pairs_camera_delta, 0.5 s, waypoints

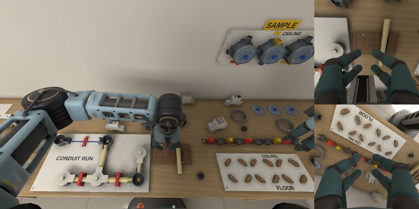R 442 112 425, -1 61 79, -87 38 -30, 22, tips 18 -19 131, 19 19 131, -19 19 131, -19 -19 131. L 32 150 517, 0 61 79, 100 0 -1, 19, tips 19 17 131, 19 -18 131, -19 -17 131, -19 17 131. Base. Head 0 52. Camera 1476, 0 -61 -79

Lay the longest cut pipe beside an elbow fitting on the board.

R: position x=+0 y=+0 z=+0 grip=-1 thumb thumb_x=+0 thumb_y=+0 thumb_z=+0 index index_x=+0 index_y=+0 index_z=+0 middle middle_x=+0 middle_y=+0 middle_z=+0 ring ring_x=+0 ring_y=+0 ring_z=+0 | L: position x=+0 y=+0 z=+0 grip=+1 thumb thumb_x=+0 thumb_y=+0 thumb_z=+0 index index_x=+0 index_y=+0 index_z=+0 middle middle_x=+0 middle_y=+0 middle_z=+0 ring ring_x=+0 ring_y=+0 ring_z=+0 | base forward=+1 left=-70 turn_left=+0.1
